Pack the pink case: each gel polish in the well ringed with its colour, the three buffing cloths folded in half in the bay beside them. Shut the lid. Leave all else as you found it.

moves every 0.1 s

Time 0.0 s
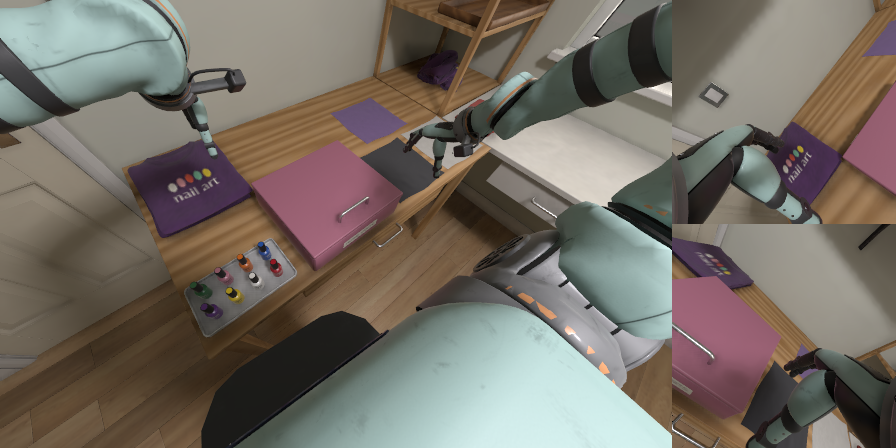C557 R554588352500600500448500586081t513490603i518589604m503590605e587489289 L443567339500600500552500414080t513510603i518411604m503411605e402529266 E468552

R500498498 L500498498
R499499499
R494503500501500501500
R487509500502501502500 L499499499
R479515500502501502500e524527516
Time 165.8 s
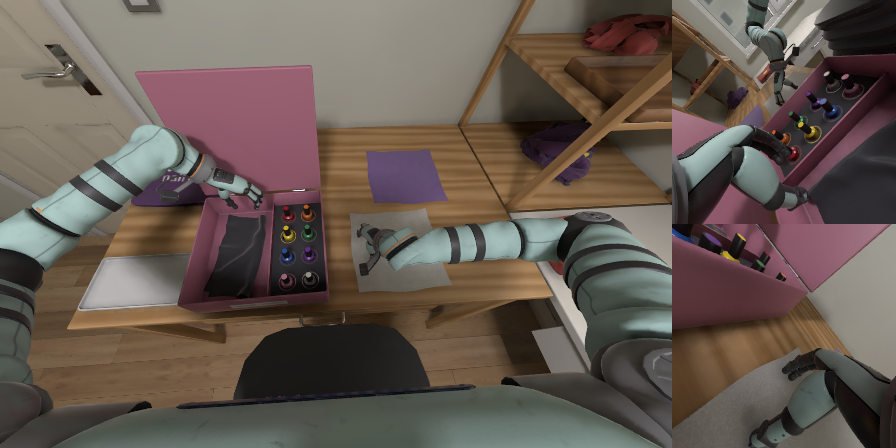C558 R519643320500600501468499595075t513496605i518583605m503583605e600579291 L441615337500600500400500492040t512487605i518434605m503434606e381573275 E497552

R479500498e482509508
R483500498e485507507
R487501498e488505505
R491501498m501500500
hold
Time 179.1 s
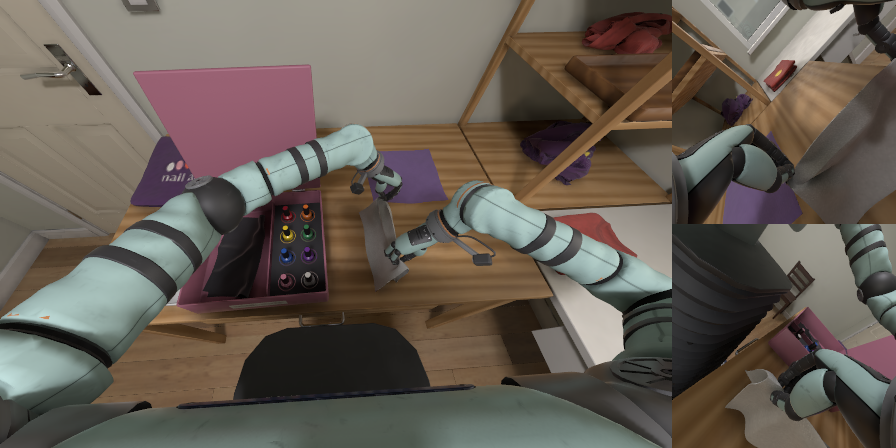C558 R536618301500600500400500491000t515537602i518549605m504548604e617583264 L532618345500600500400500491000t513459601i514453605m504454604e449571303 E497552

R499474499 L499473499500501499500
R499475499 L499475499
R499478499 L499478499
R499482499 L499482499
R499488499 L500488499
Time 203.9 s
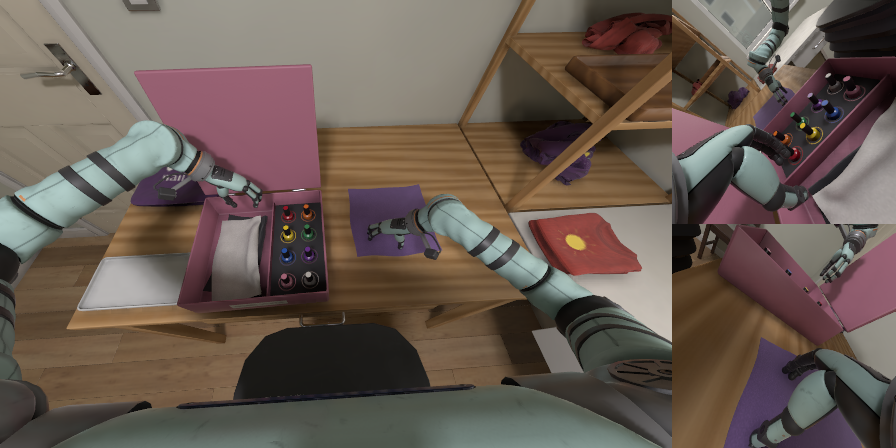C558 R534643323500600500407499537075t513496604i518583605m504583605e605599263 L441613337500600500400500492039t513486604i518435605m503435605e379566276 E497552

R491500471
R490500471
R490500470
R491500471
R492500474m500499500
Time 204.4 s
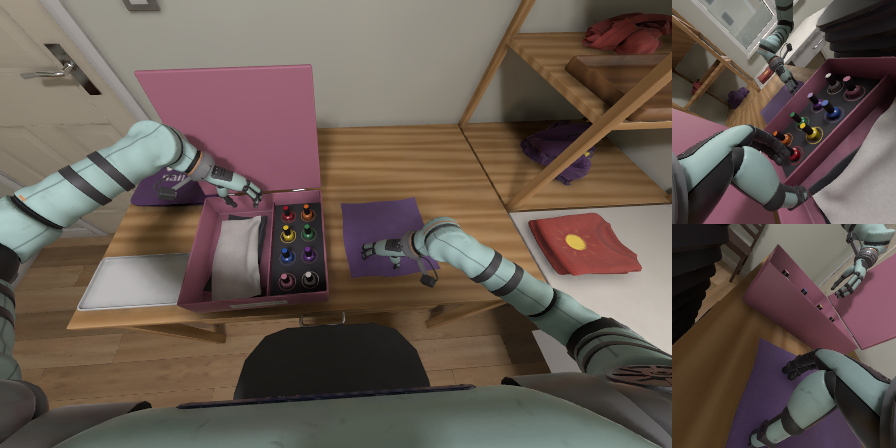C558 R529643308499600501407499537075t513496604i518583605m504583606e607602255 L441613337500600500400500492039t513486604i518435605m503435605e379566276 E497552

R492500477
R493500480
R495500484
R497500488
R498500491
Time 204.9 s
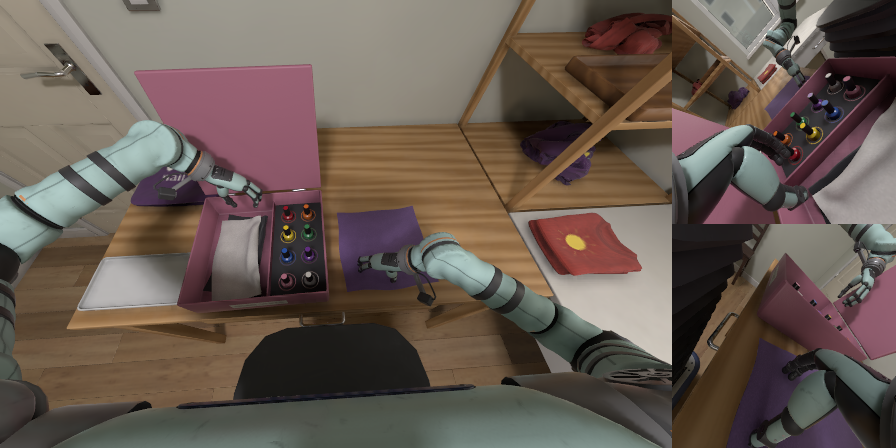C558 R526643300499600500407499537075t513496604i518583605m503583605e607603250 L441613337500600500400500492039t513486604i518435605m503435605e379566276 E497552

R499500494t499500500
R499500497m501500500
hold
hold
R500497499t500501500m500499500e498501500 L506495498t500502500i500499500m500498500
R500493499i500499500 L513491498t500503500i500498500
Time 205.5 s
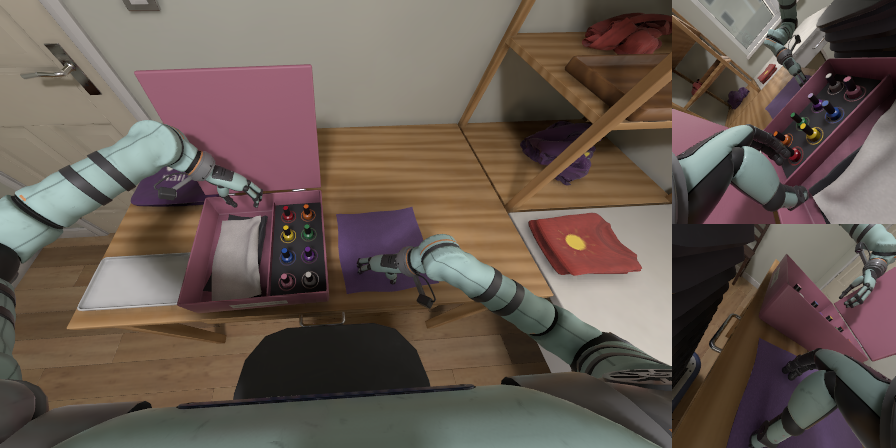C558 R525643299500600500407500537075t512496604i518583605m504582605e606604249 L442613337500600500400500492040t513487604i518434605m503434605e380566276 E497552

R501488499t500505501i500496501m500498500 L521487497t500503500i500497500m500497500
R502485499t501510501i500493501m500497500 L529485497
R503486500500499500500t500502500i500499500m500499500 L538486498t500503500i500497500m500497500
R505489501500497500500t500506500i500496500m500498500 L545489499
R505493501500495500500t500498500i500501500m500499500 L549493501i500498500
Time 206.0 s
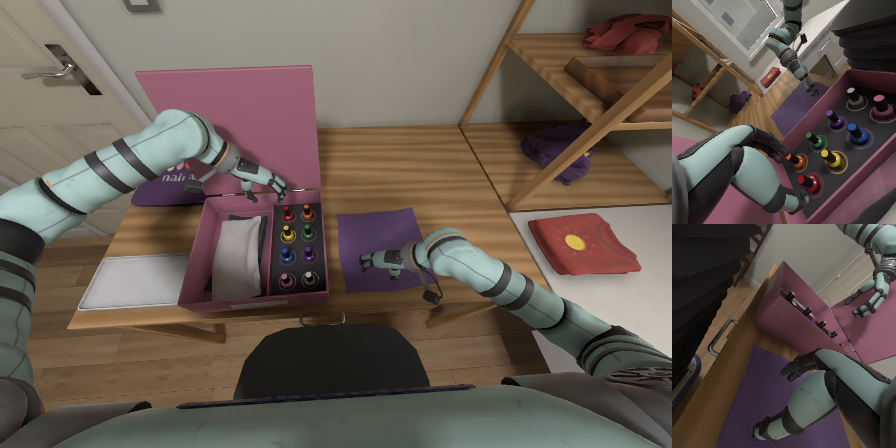C558 R527637299500600500406500535064t513502605i518578606m504580605e609601252 L460607336500600500400500492048t513491604i518431605m503430605e386565285 E497552

R504497500500493500500t500505500i500497500m500497500 L549497502
R504498500500492500500t500498499i500500499m500498500 L549499502500499500500
R504498500500492500500t500502500i500499500 L549499502
R505498500500492500500t500498500m500499500 L549499503501499499500
R505498501500492500500t500500499i500498500m500498500 L549499503
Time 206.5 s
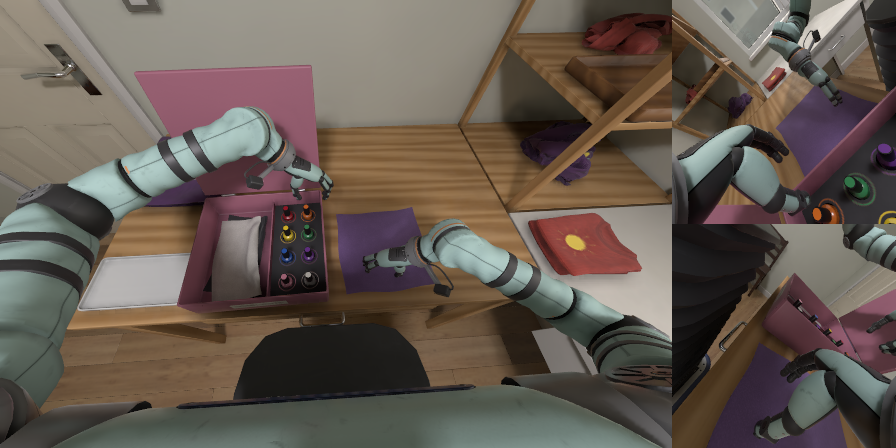C558 R529636300500600500402500521061t513503605i518577606m504577605e611597255 L487607338500600499400500491049t513491604i518430605m503430605e404567297 E497552

R505499501500493500500t500503500i500497500 L548499502
R505499500500493500500t500499500i500500499m500498500 L548499502
R505498500500492500500t500502500i500499500 L548501503
R504498501500492500500t500508500i500496500m500497500 L547505503501499500500
R503499501500492500500t500500499i500498500m500499500 L543515504
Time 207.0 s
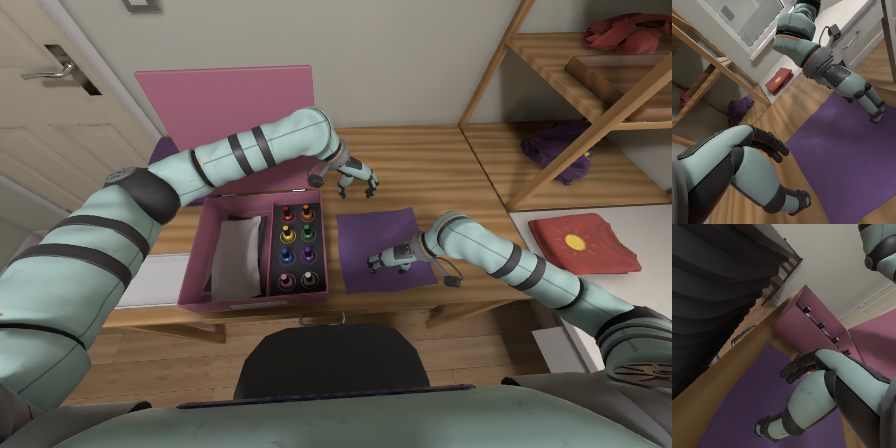C558 R532636301500600500400500506055t513506605i518574605m504575605e613593258 L514608339499600499400499490049t513491604i518430605m503430605e427567305 E497552

R503500500500492500500t500507500i500494500m500496500 L537525505
R502499499500493500500t500499500i500499500m500498500 L527535505
R502499499500493500500t500504500i500498500 L517541504
R503501500500494500500t500498500i500501500m500499500 L510540503
R504503501500495499500 L506537503
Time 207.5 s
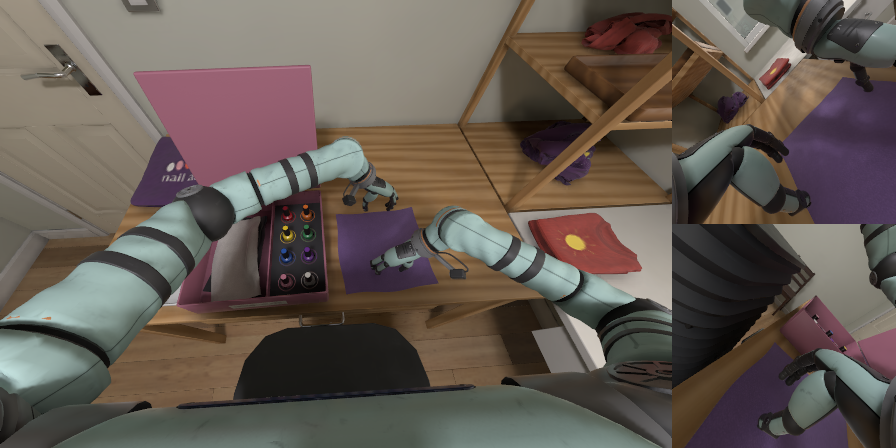C558 R533637301499600500400499492048t513510605i518570605m504572605e613592260 L528627342499600500400499490049t513491604i518430605m503430605e445576302 E497552

R504505500t500498500 L504531503
R503507500e498506495 L504524502
R501506499 L503517501
R500505499 L501512500
R499505500 L500509499
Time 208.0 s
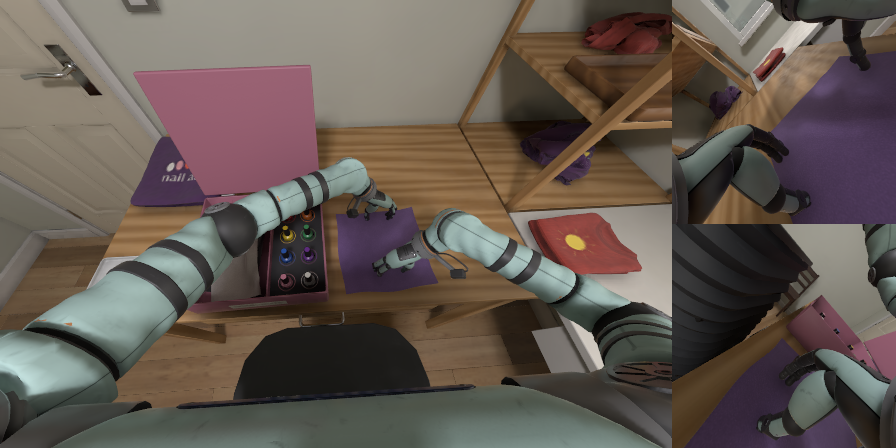C558 R535641301500600500401500490050t513508605i518571605m504571605e612593259 L531640344500600500401500490049t513491604i518430605m503430605e453581298 E497552

R499505499 L499507499
R499505499 L499504499
R499504499 L499502499
L499501499
hold
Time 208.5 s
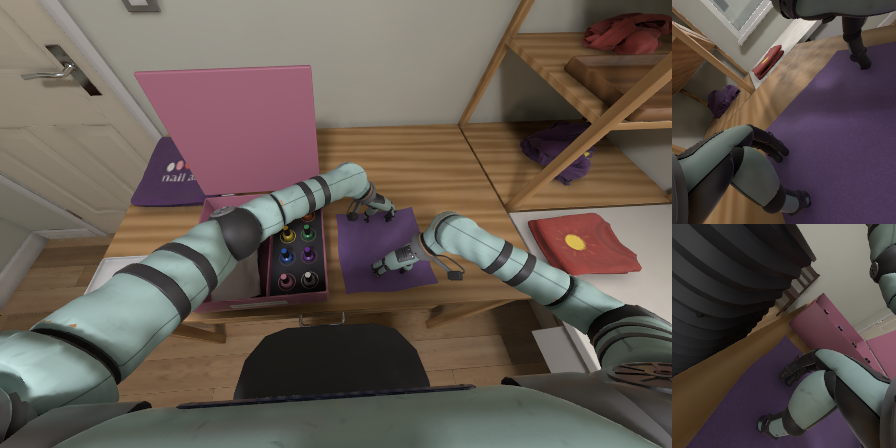C558 R535643302500600500401500490050t513508605i518571605m504571605e611595258 L531643344500600500401500490049t513491604i518430605m503430605e455582297 E497552

hold
Rt500502500i500497500m500497500 Lt500498500i500502500m500502500
Rt500508500i500495500 Lt500494500i500504500
Rt501518498i500489499m500494499 Lt500488499i500507500m500503500
Rt502523496i500485498m500492499 Lt501486499i500509500m500505500
Rt501518496m500492499 Lt501487498i500510499m500506500
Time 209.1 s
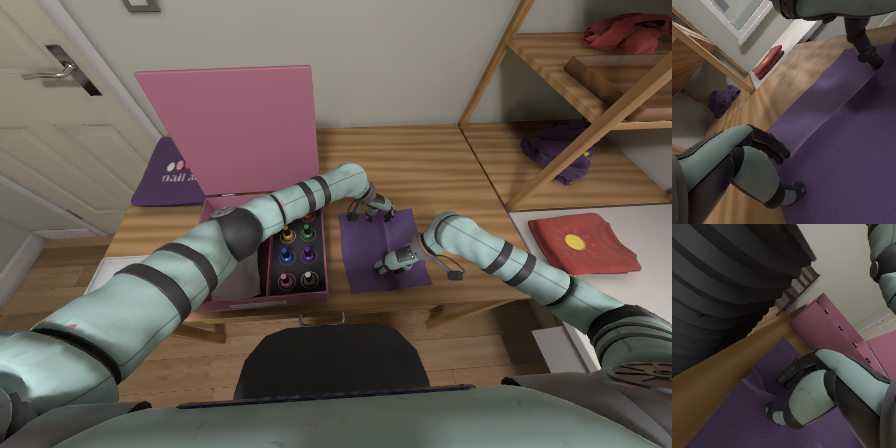C558 R535644302500600500401500490021t514527602i518558604m504563604e611595258 L531643344500600500401500490032t513479603i518436605m503434605e455582297 E497552

Rt500507499m500494500 Lt501490499i500509499m500506500
R499499499t499500501i500498500m500496500 L498501499t499507501i500499500m500501500
Rt499495502i500502501m500499501 Lm500500501
Rt499490502i500506501m500502501 Li500495501
Rt499487502i500508501m500504501 Lt500506501i500496501
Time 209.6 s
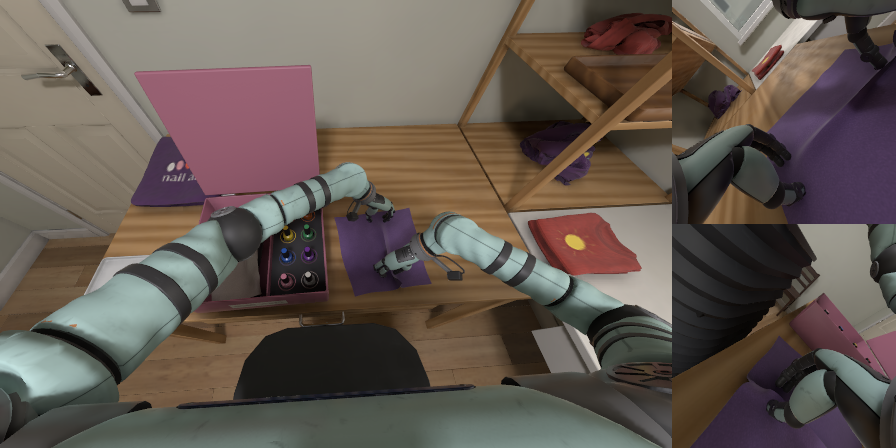C558 R535644302500600500401500490022t513524604i518557604m504560605e611595259 L531643344500600500401500490032t513482604i518438605m503437605e455582297 E497552

Rt500489501i500508501 Lt500505501
R500500500t500492501i500506501m500504501 Li500497501
Rt500494501i500504501
Rm499503501 Lt500504500m500499501
Rt500501500i500499500m500499500 Lt500500501i501500500m500502500
Rt501507499i500497500 Lt500494499i500504499m500501500
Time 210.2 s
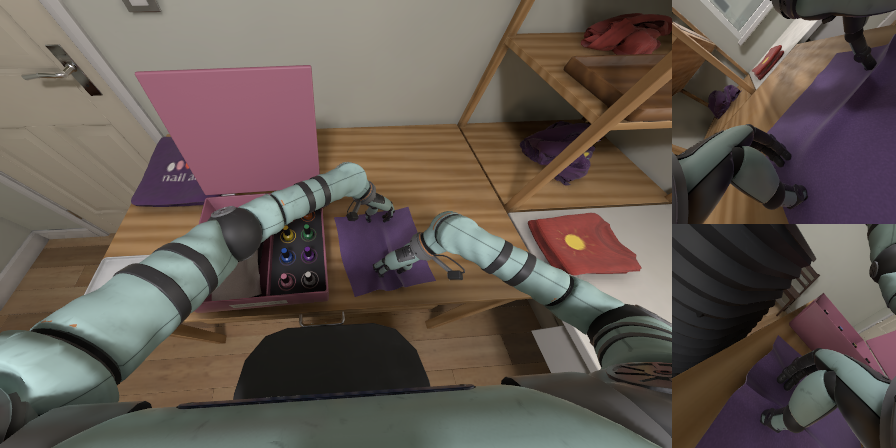C558 R535643302500600500401500490036t512515605i518563606m503563605e612595259 L531643344500600500401500490035t513485605i518438606m503438605e455582297 E497552

Rt501513498i500493499m500497499 Lt501488498i500508498m500503499
Rt501517496i500490498m500495499 Lt501483496i500510498m500504499
Rt501513497i500491498m500495499 Lt501489498
Rt501512496i500491498m500494499 Lt501487496i500508498m500505499
Rt500506499i500495499 Lt499508503i500495502m500500502
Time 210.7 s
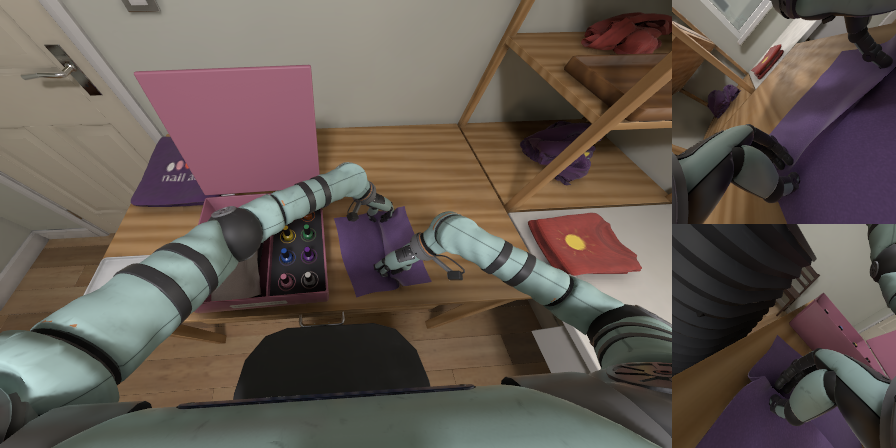C558 R535644302500600500401500490009t514533601i518552603m504557604e611595258 L531644344500600500401500490010t514469602i518449603m504443603e455582297 E497552

Rt501509497i499493498m500494499 Lt499508503i500496502m500501502
Rt500506499 Lt500502501i500499501m500499501
Rt500501500i500498500m500497500 Lt501490497i500506498m500503499
Rt499484505i501508503m500503502 Lt501491497
Rt499489504i501507502 Lt501488496i500508498m500504499
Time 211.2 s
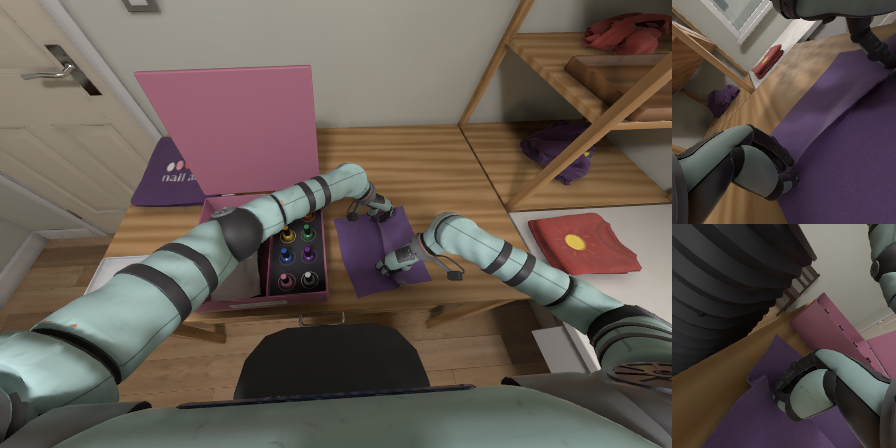C558 R535644302500600500401500490002t514536601i517549603m504552603e611595258 L531644344500600500401500490006t514467602i518450603m504446604e455582297 E497552

Rt499489503i500505502m500501502 Lt501490496i499507498
Rt499492502 Lt501492497m500503500
Rt499496502i500498501m500497501 Lt501489496i499509497m500504500
Rt500505499i500497499m500499499 Lt501488495i500510496m500504499
Rt501515495i500491497m500496498 Li500511496m500504499
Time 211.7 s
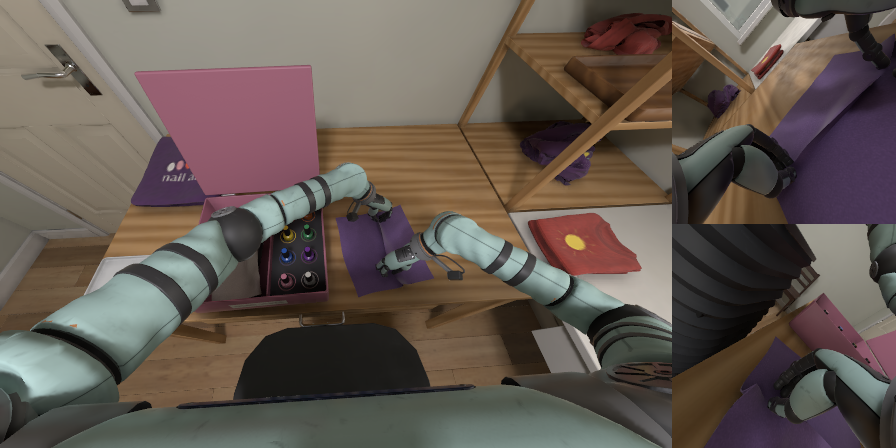C558 R535643302500600500401500490009t513530604i518552605m504551605e612595259 L531644344500600500401500490000t514463601i517452604m503450603e455582297 E497552

Rt502518493i500489496m500494498 Lt501489496i500510497
Rt502516493i499490496m500494498 Lt502487495i499512496
Rt502512494i499491496 Lt502486494m500504499
Rt502511495m500497499 Lt502485493i499513495m500505498
Ri500490496
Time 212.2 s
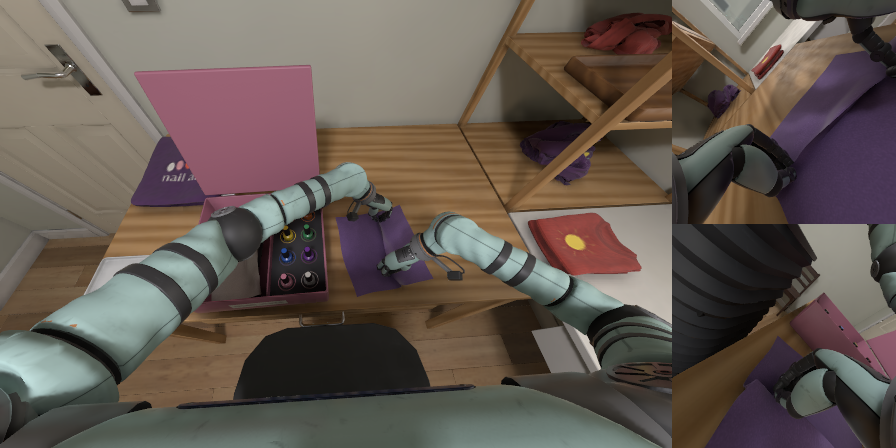C558 R535644302500600500401500490000t512542600i517547603m504546603e611595258 L531643344500600500401500490000t513463602i516452604m503451604e455582297 E497552

Rt503511495
Rt503512495m500497499 Li501514495m501505498
Ri499489496
Lt502484493i500514494
Rt503512494m500496499 Lm500505498
hold
R499499499t502505497i499493497m500500499 Lt501491496i499509496m500502499
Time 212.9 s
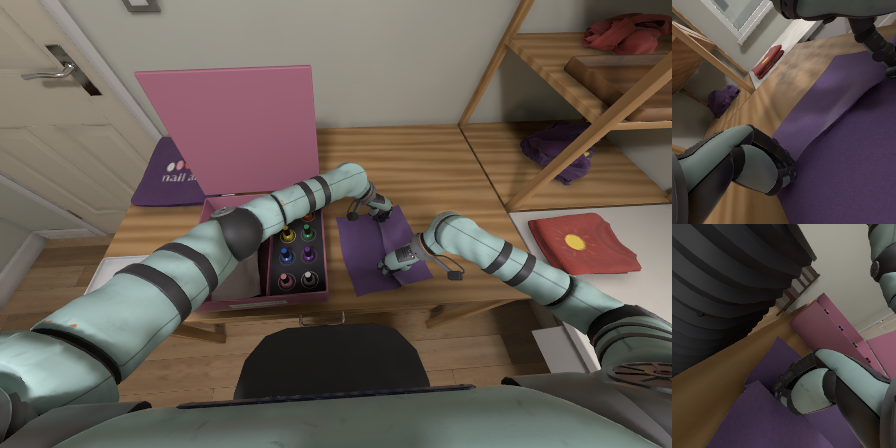C558 R535644302500600500401500490000t512543601i518547604m503545604e611595258 L531643344500600500401500490000t514463602i518452605m503451604e455582297 E497552

Rt501491502i500502500m500506501 L498500499t500504500i500499499m500497500
Rt501482503i500508501m500509501 Lt499513502i500493500m500493501
Rt501481504i500509502m500509502 Lt499515503i500492501
Rt500482503i500510502 Li500491502m500495502
Rt500486502i500508501m501504501 Lt500507501i500493501m500496501
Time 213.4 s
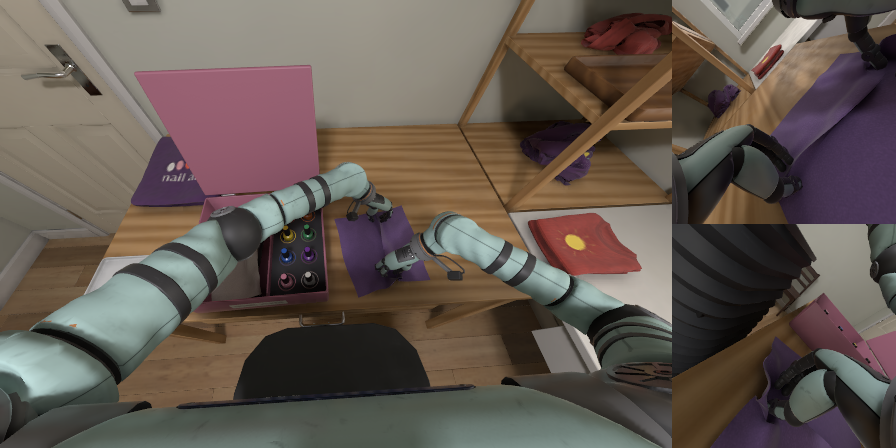C558 R535643302500600500401500490017t513525604i518554605m503555605e612595259 L531643344500600500401500490017t513476604i518446605m503445605e455582297 E497552

Rt500488501m501503500 Lt500505501i500494501m500497501
Rt500490500i500506500m500503500 Lt500506501i500494501m500495501
Rt500486500i500511500m500509500 Lt500512500i500488500m500489501
Rt500486500i500512500m500509500 Lt500512500i500488500m500489501
Ri500510500m500508500 Lt499511499i500489500m500491500
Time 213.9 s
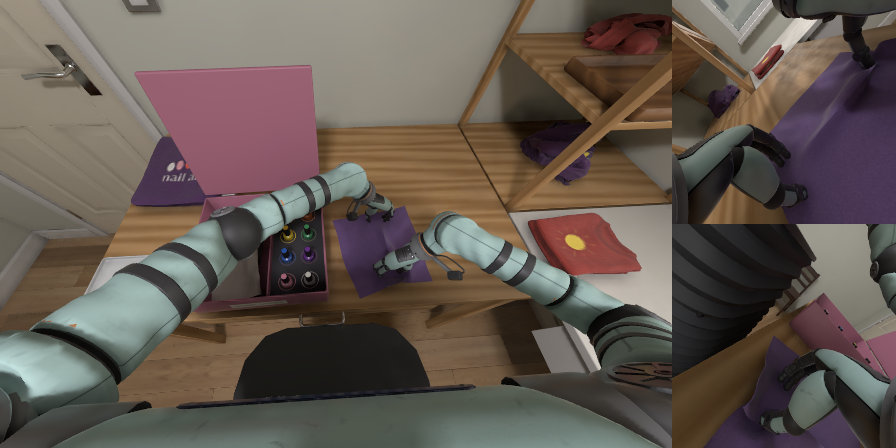C558 R535643302500600500401500490042t512511604i518567605m504564605e612595259 L531643344500600500401500490038t513486605i518434605m503437605e455582297 E497552

Ri500503500m500502500 Lm500493500
Rt501506500i500497500m500498500 Li500497500
Rt501519498i500490499m500495499 Lt500492500i500502500m500501500
Rt502528495i500484498m500492499 Lt501481498i500510499m500506499
Rt502526493i500485497m500493498 Lt502473495i500516498m500510499
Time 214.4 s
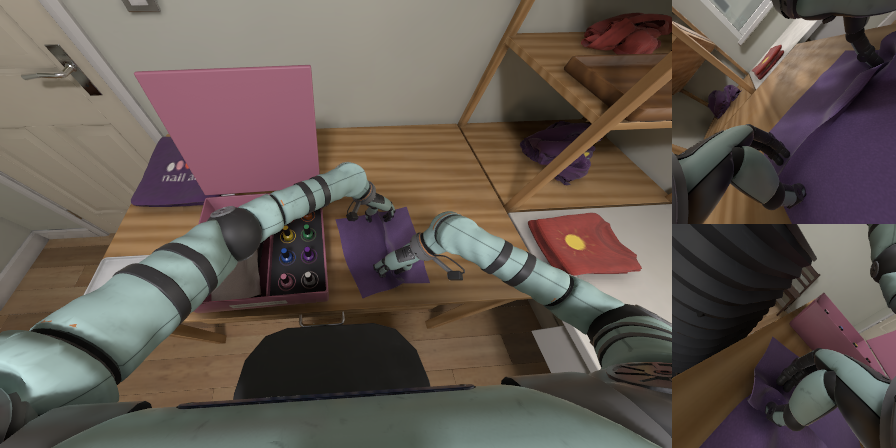C558 R535644302500600500401500490017t514528602i518556604m504559604e611595258 L531643344500600500401500490029t513479603i518437605m503437604e454582297 E497552

Rt501514496i500491498m500494499 Lt502477494i500516497
Rt500503500i500497500 Lt501487496m500506499
R499498499t499493503i500505501m500502501 Lt500502501i500499500m500499500
Rt499481505i500513503m500510502 Lt499519505i500488503m500492502
Rt499475504i500518502m500515502 Lt499528505i500482503m500487502
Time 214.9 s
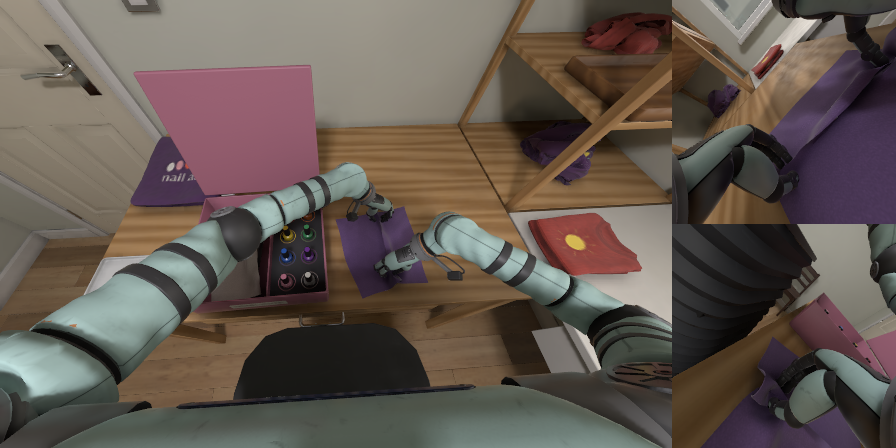C558 R535643302500600500401500490022t513525603i518559605m504561605e612595258 L531643344500600500401500490020t513473603i518442604m503439604e454582297 E497552

Rt499479502i500515501m500514501 Lt499523503i500483502m500487502
Rt500483500i500512500m500510500 Li500486500m500490501
Rt500488500i500505500m500507500 Li500490499m500493500
Rt500491500i500501500 Lm500495500
Ri500498500 Lt500502500i500499500
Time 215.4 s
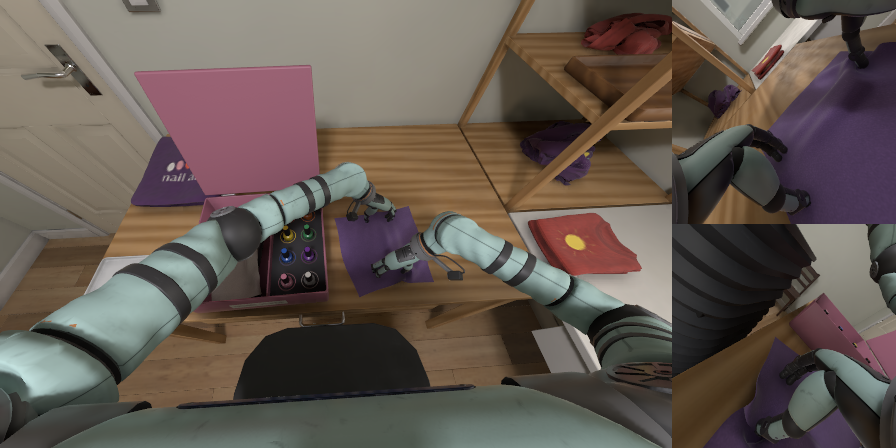C558 R535643302500600500401500490055t513505604i518572605m504573605e612595258 L531643344500600500401500490052t513491604i518425605m503428605e454582297 E497552

Rt500499500i500499500 Li500503501m500497501
Rt500509500i500496500m500498500 Li500504501
Rt501517499i500492500m500495500 Lm500498501
Rt501519498i500490499m500494499 Lt500505500i500499500m500494501
Rt501509500i500497500m500498500 Lt500510500i500494500m500489501
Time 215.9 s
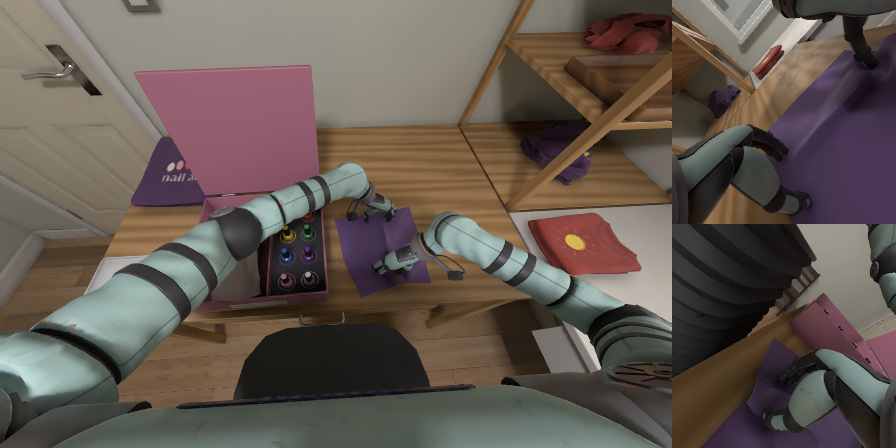C558 R535643302500600500401500490034t513520603i518563605m504568604e612595259 L531643344500600500401500490054t513494604i518427605m503427605e454582297 E497552

Rt500492501i500508500m500506500 Lt500511500i500493500m500488501
Rt500481501i500514501m500510501 Lt500506500i500496500m500489500
Rt500480500i500513500 Lt500501500
Rt500483499 Lt500495501i500502500m500501500
Rt500488499i500502500 Lt500487501i500507501m500507500
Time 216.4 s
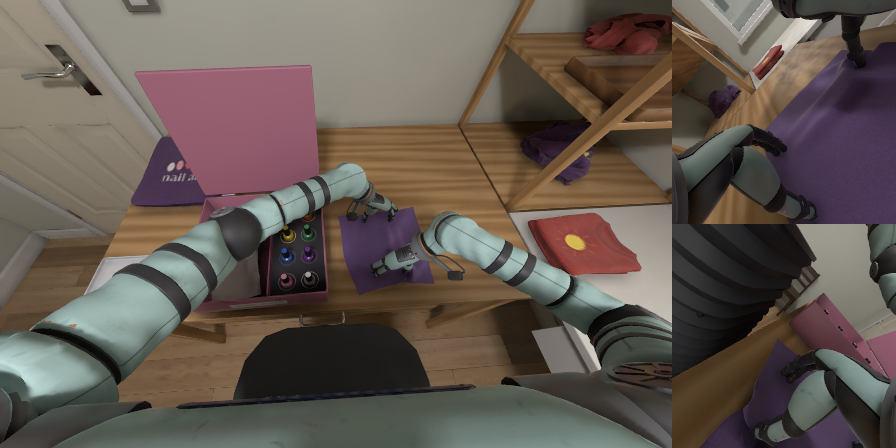C558 R535643302500600500401500490065t513500604i518578605m504576605e612595259 L531643344500600501401500490067t513500605i518422606m503418605e454582297 E497552

Rt500492499m500503500 Lt501479500i500512501m500510500
Rt500493499i500502500m500505500 Lt501478499i500513500m500510500
Rt500491499i500505500m499510500 Lt501490500i500505500m500503500
Rm499510500 Lt500510501i500493500m500494501
Rm499510500 Lt500522499i500485499m500489500
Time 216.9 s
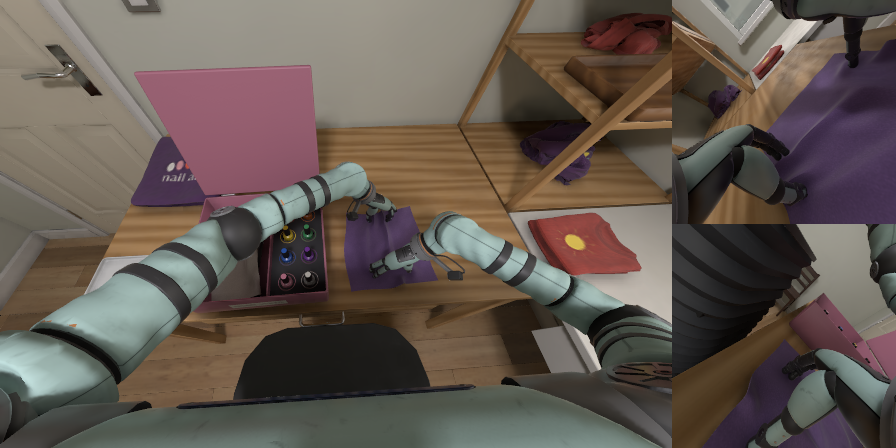C558 R535643302500600500401500490081t513489603i518583606m503585605e612595258 L531643344500600500401500490049t513486606i518427606m503423606e454582297 E497552

Rt500504501i500501500m500506500 Lt500523499i500485499
Rt500506502 Lt500520497i500492499m500494500
Rt500508502i500498500m501499500 Lt500513497m500495500
Rt500510502i500494501m500495500
Rt500514502i500491501m500493500 Lt500499500
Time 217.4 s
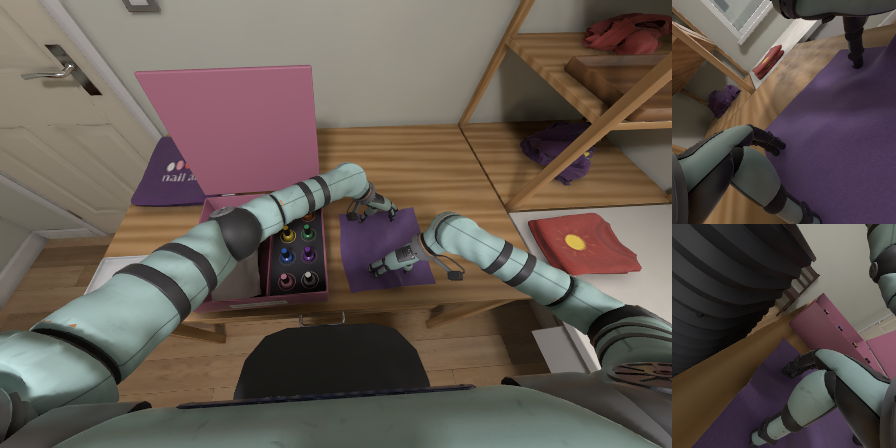C558 R535643302500600500401500490072t513498605i518581606m503585605e612595258 L531643344500600500401500490080t513511603i518416605m503416605e454582297 E497552

Rt500513502i500491502m500493501 Lt500495501
Rt500507501i500495501 Li500501500
Rt500501500i500499500m500499501 Lt500497501
Rt500497499i500502499m500501500
Rt500496499i500503499m500502500 Lm500498501
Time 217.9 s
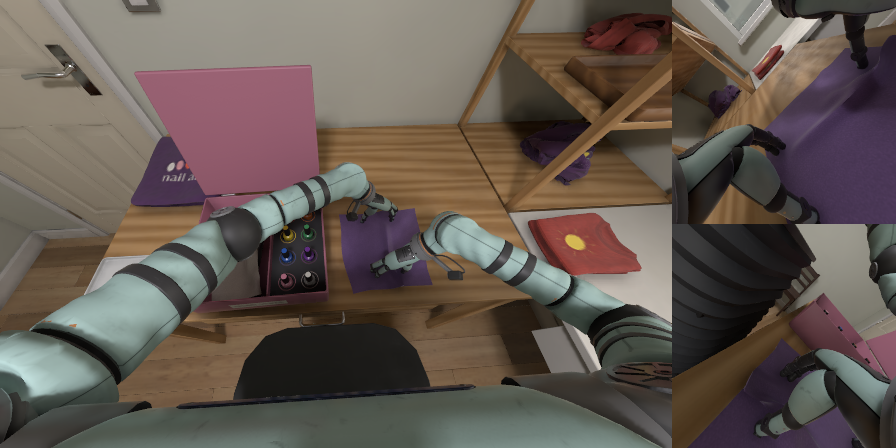C558 R535643302500600500401500490062t512504606i518577606m503580606e612595259 L531643344500600501401500490077t513506604i518417605m503416605e454582297 E497552

Rt500495499
hold
Rm500501500 Lt500499500i500501500
R499497499t501503500i500497500m500499500 L499497499t500498500m500499500
R500491499t501508501i500494501m500498500 L499491498t500488502i500507501m500504500
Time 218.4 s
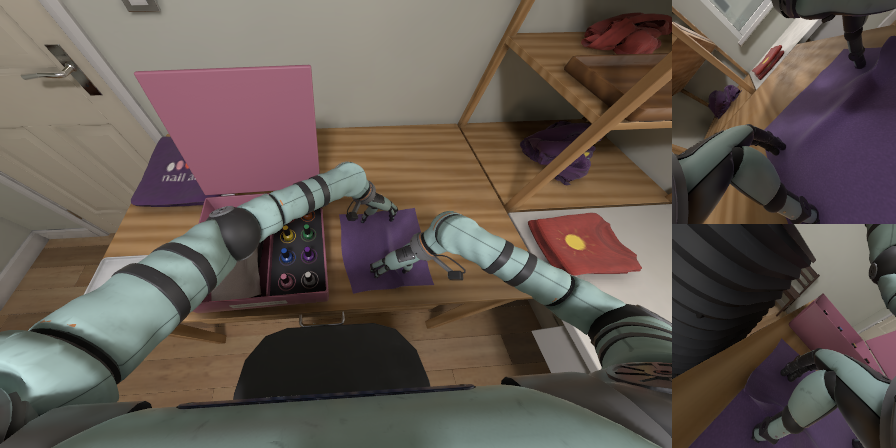C558 R535643301500600500401500490064t513502605i518577606m503580606e612595258 L531643344500600500401500490075t513504604i518418605m503415605e454582297 E497552

R503485500t501516500i500490500m500495500 L499487498t500479501i500513501m500508500
R506481500t501522499i499487500m500492500 L499486498t501474500i499517501m500510500
R512483503t499495499i500502499m500496500 L499488498t500503499i500500499m500502500
R517488507t499497499i500501499 L499492499t500506499i500499499m500505500
R521494511i500499499m500493500 Lt499504499i501499499m500509500
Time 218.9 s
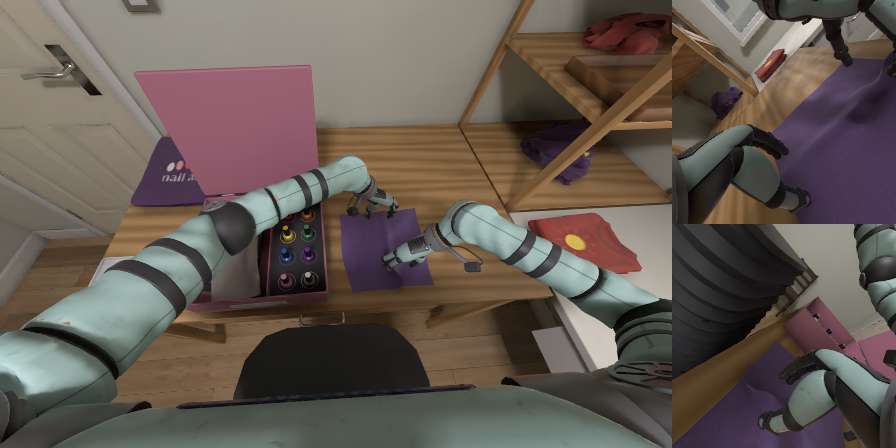C558 R542635304500600500401500490048t513511605i517570605m503574606e616588259 L531638344500600500401500490052t513491605i517428606m503425605e452580299 E497552

R524499515 Lt500501499i500503500m500510500
R521503512 L499498499t500498500i500504500m500505500
R516507505 Lt500496500
R509509500 Lt501487498i500508499m500503499
R503510499 Lt500499500i500502500m500501500
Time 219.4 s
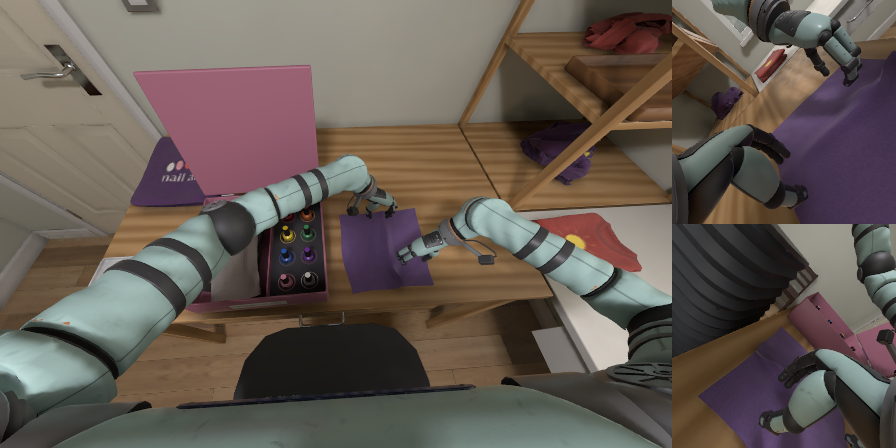C558 R551639308500600500401500490042t512512605i517567605m503567606e618586257 L531637344500600500401500490035t513483604i518436605m503433605e451580299 E497552

R500509499 Li500499500
R499508499
R499507499
R499505499
R500502499e497505498
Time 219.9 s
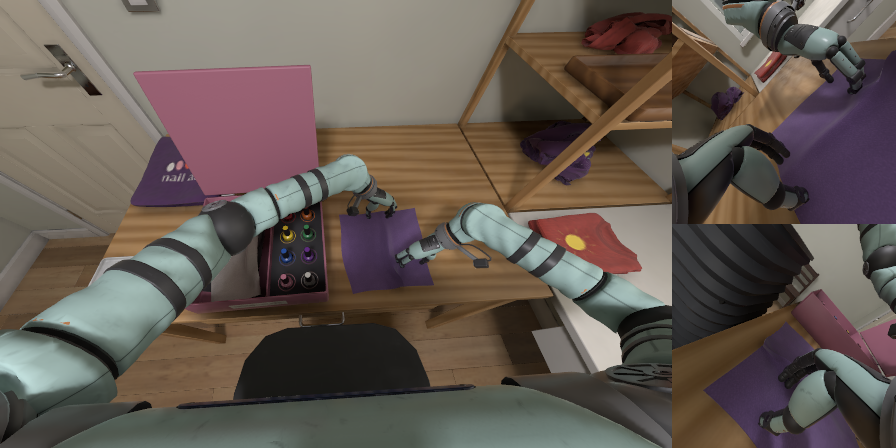C558 R551643308500600500401500490042t513512605i517567605m503567605e617588256 L531638344500600500401500490042t513487605i518433605m503433605e452580299 E497552

R503500499
R506500500
R508500501m500499500
R510500500500500500500t500499500
R512500500
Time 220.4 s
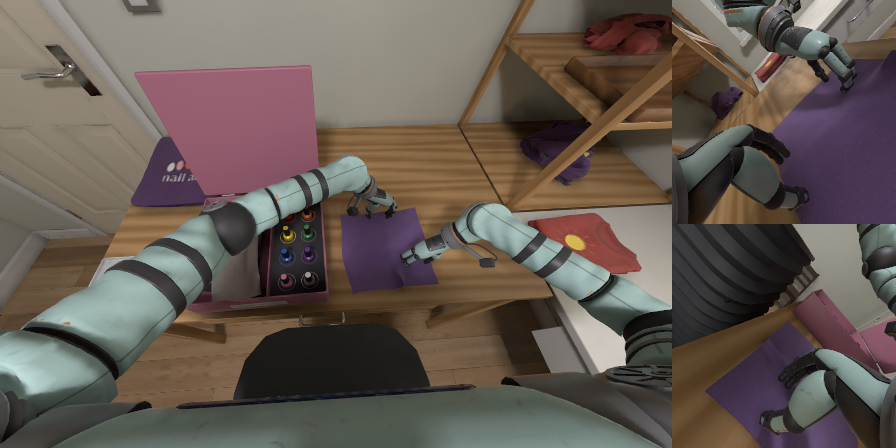C558 R555643309500600500401500490041t512513605i517567605m503567605e618588255 L531638344500600500401500490042t513487605i518433605m503433605e452580299 E497552

R512500500
R512500500t501498500
R511500501t501497500
R508500500
R505500499m501499500
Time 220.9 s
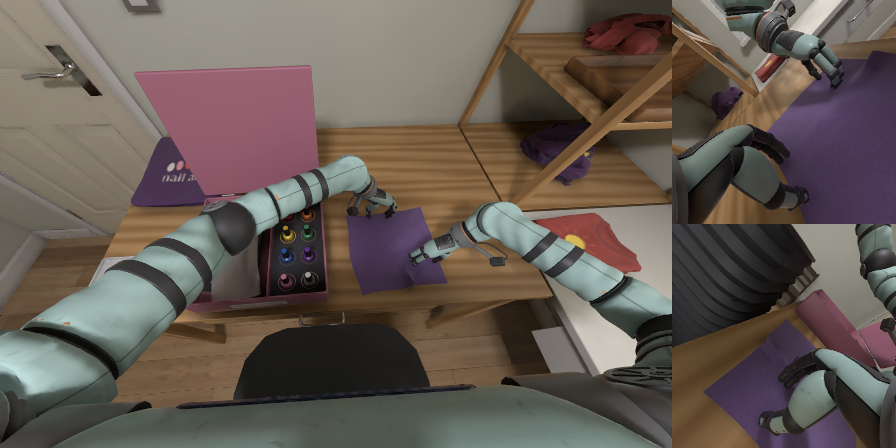C558 R560643309500600500401500490042t513512604i517567605m503567605e620586254 L531638344500600500401500490042t513487605i518433605m503433605e452580299 E497552

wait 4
Rm499500500
Rt500499500 L498498499
hold
hold
R500499500
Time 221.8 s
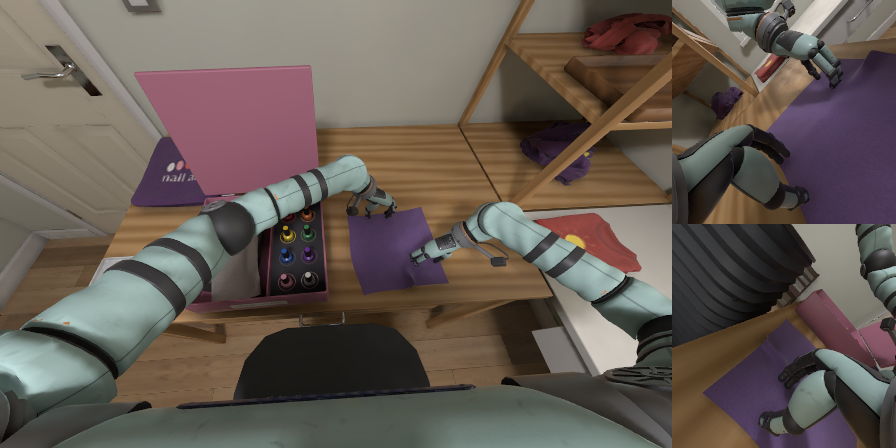C558 R561644309500600500401500490042t513512604i517567605m503566605e620585253 L530638344500600500401500490042t513487605i518433605m503433605e451580299 E497552

R500494500 L501499499
R499488499t500498500 L503498499500500499500
R496481497t500499500m500501500 L504498498
R491478494t500501500 L505498498500499499500t500501500
R484483492500500501500t500501500 L507498499
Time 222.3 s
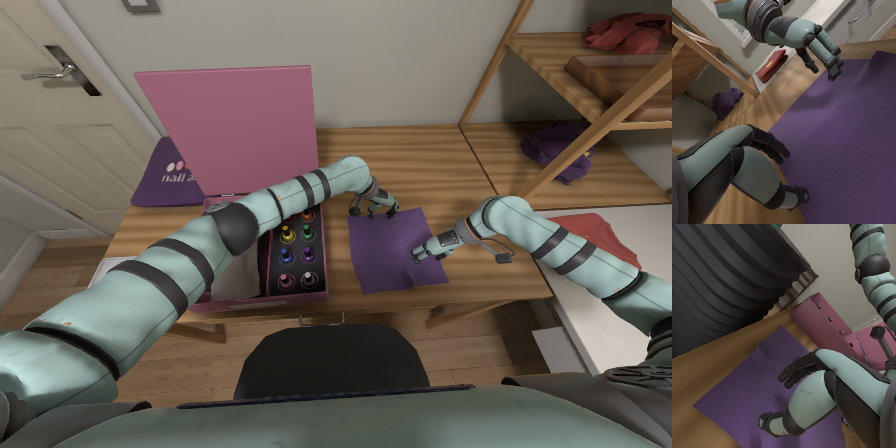C558 R559637308500600500401500490044t513511604i517567605m503567605e622582254 L532638344501600500401501489042t513488605i518433605m503433605e453580298 E497552

R478490490 L510499499500499499500
R476495488500499502500 L510501498e513496499
R476498488 L509502498501500499500e511496500
R477504489 L507502499e511496499
R480510491500499501500 L505502499500500499500e511497498
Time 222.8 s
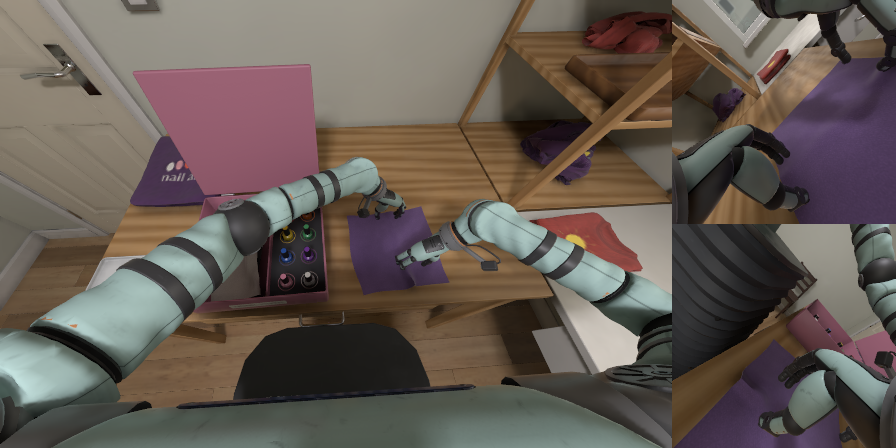C558 R547635303498600500401498489043t513511604i517567605m503567605e619585255 L538639344502600500401502489042t513488605i518433605m503433605e459578298 E497552

R489512494 L502502499e509498498
R496512497 L500503499e506498498
R499510499 L499504498e506499498
R499508499 L499506498e506500497
R499506499 L499506498e507500497
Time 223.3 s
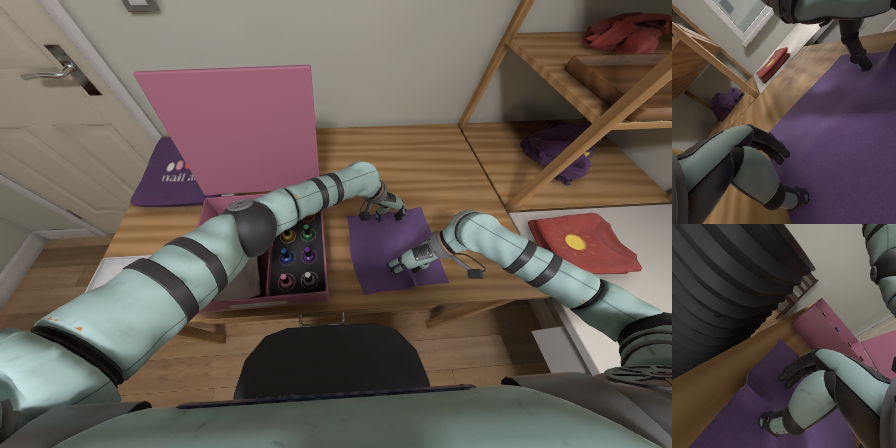C558 R544642302497600500401497488043t513511604i517567605m503567605e617590254 L539642344503600500401503489042t513488605i518433605m503433605e462578297 E497552

R499504499 L498504499e506500498
R500502499 L498502499
hold
hold
hold
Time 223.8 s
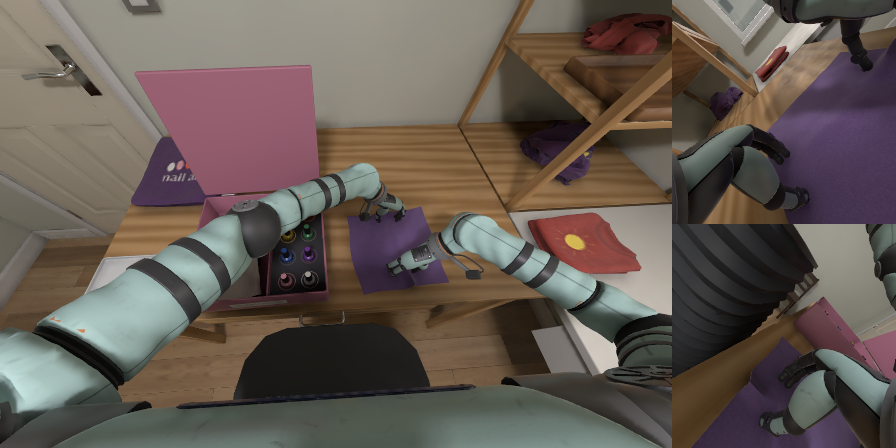C558 R544643302498600500401498488043t512512604i517567605m503567605e616591255 L539643344502600500401502488042t513488605i518433605m503433605e464577297 E497552

Rt501503500i500498500m500499500 Lt500497500i500502500m500501500
Rt501512498i500492499m500496499 Lt500490498i500507499m500504499
R499501499t502520496i500487498m500493498 Lt501482497i500511499m500506499
Rt502521496i500488498m500492499 Lt501482496i500510498m500506498
Rt501510498i500494499 Lt501490498i500506499m500505499
Rt499501501i500498500m500496500 Lt500499500i500502500m500504500
